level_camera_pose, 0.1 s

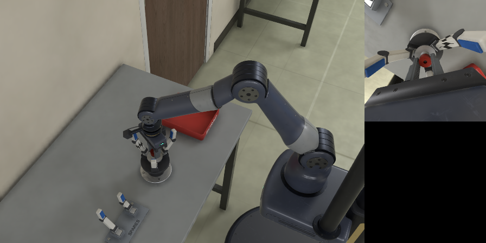R -104 1190 850, 1 100 0, -58 0 82, 28. Camera 1315, 0 77 64, 100 0 0
R474798463501600500442500582028

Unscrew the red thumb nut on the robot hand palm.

R474798463501600500421500561000
